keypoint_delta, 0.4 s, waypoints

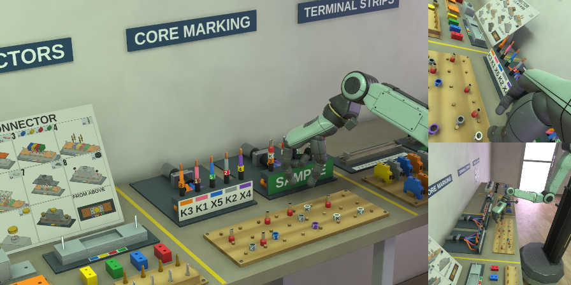R 192 722 1571, -3 100 -4, -97 -2 24, 12, tips 19 34 148, 21 78 150, 8 52 89, -13 49 80. Base. Camera 804, -1 37 93, 100 3 0

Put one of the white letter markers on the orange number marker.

R512563495501499497502500500t500500500i500500500m500500500r500500500 B500500500
